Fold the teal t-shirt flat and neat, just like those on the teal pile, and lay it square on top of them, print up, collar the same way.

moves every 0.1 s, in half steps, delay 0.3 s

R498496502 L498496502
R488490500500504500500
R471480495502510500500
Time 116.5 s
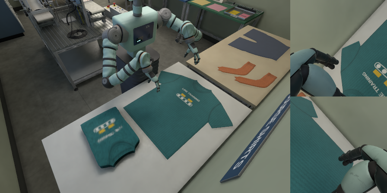C551 R517673409500600500563500422080t513490603i518589604m503590605e441670416 L582650451500600500437500578080t513510603i518411604m503410605e606644520

R454472491502514500500e461458474 L498498502
R444468491502516502500e443432463
R437462488504520501500e438424468
R433458485506524501500e436426478
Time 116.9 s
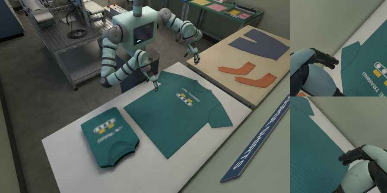C551 R513671408500600501559501419080t513490603i518589604m503590605e439668415 L582650451500600500437500578080t513510603i518411604m503410605e606644520

R427454486507524503500e431424489
R420452485507526503500e425420498
R416450484507528503500e423420511
R414450482507528503500e416422522
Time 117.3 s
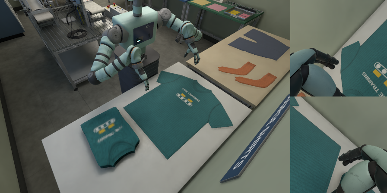C551 R499663405500600504545504411080t513490603i518589604m503590605e425653408 L582650450500600500437500578080t513510603i518411604m503410605e606644520

R412448482507530503500e420426534
R412448482507530503500e430440540
R414446482505528503500e437448545
R416448484505528503500e446462543
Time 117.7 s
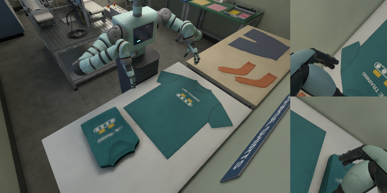C551 R483654401500600508528508404080t513490603i518589604m503590605e407636410 L582650450500600500437500578080t513510603i518411604m503410605e606644520

R420450485505526503500e454468542
R425456486505524503500e460466539
R429458488505524503500e466462538 Le498504500
R435462489505522503500e470466537
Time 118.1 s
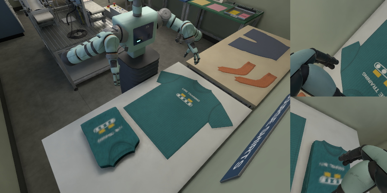C551 R462642396502599513505513401080t513490603i518589604m503590605e393626420 L582650450500600500437500578080t513510603i518411604m503410605e606644520

R446464491505518503500e479466530
R454470493503516504500e486474523
R469478495501512504500e488482516
R486488498
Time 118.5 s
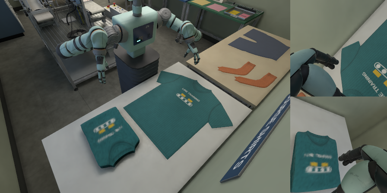C551 R447633393504599516488516402080t513490603i518589604m503590605e385620429 L582650450500600500437500578080t513510603i518411604m503410605e606645520

hold
R501498504500500500500
Lm500501500
R507504503500498500500t500503501i500498501m500499500 L503502508t500497501i500502501e504498510
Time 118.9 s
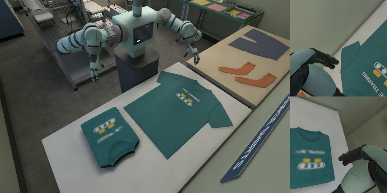C551 R441630391503599517481517403080t513490603i518589604m503590605e383616433 L582650450500600500437500578080t513510603i518411604m503410605e606645519

R516516501498494500500t500509503i500494502m500497501e502500498 L509510517t500491503i500506502m500503501e510498523
R524524500498490498500t500501500i500499500m500499500e501504496 L514518524t500499500i500501500m500501500e512502535
R528530499498488498500t500511502i500493502m500495500 L514522526t500489502i500508502m500506500e513504538
R532534497496486499500t500500499i500499500m500499500 L517524528t500500499i500501500m500502500e509512541
R534540496496484499500t500503501 L519530531t500496501
